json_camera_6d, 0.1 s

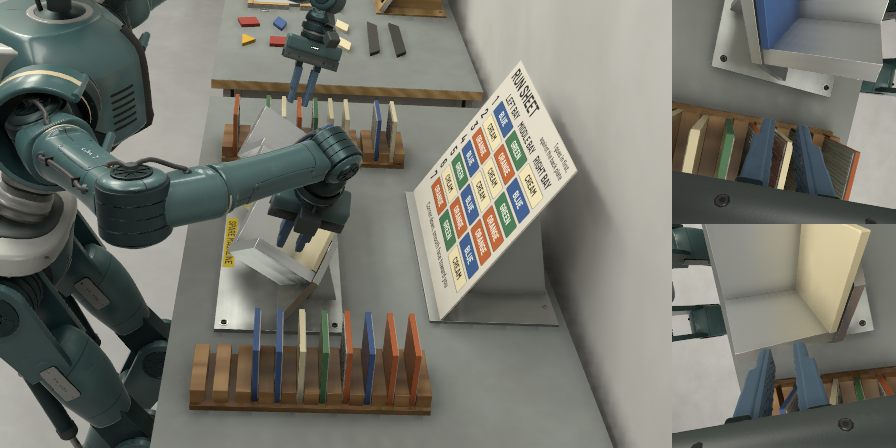R -68 25 1444, -32 57 76, 95 25 20, 18. L -76 -254 1922, -29 94 20, -95 -25 -21, 18. Base. Camera 982, 7 -84 -54
{"right": {"position": [-0.068, 0.025, 1.444], "rotation": [0.076, -0.782, 0.618, 0.946, 0.253, 0.204], "gripper": 0.018}, "left": {"position": [-0.076, -0.254, 1.922], "rotation": [0.147, 0.246, -0.958, -0.947, -0.245, -0.208], "gripper": 0.018}, "base": [0.000, 0.000, 0.000]}

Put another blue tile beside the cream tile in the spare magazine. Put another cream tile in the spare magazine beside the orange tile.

{"right": {"position": [-0.082, 0.060, 1.413], "rotation": [0.012, -0.707, 0.707, 0.972, 0.173, 0.156], "gripper": 0.018}, "left": {"position": [-0.086, -0.259, 1.942], "rotation": [0.090, 0.357, -0.930, -0.972, -0.171, -0.160], "gripper": 0.018}, "base": [0.000, 0.000, 0.000]}
